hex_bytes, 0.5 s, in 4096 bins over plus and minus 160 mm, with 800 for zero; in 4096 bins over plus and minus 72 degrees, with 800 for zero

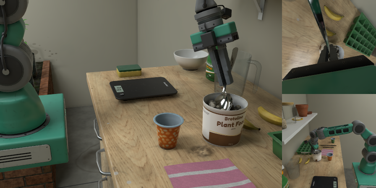R 228 286 757, 29 92 -26, 76 -39 -52, 9. Camera 1334, 0 40 92, 100 0 0

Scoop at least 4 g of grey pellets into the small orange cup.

7D36AD7708208014B5FFF
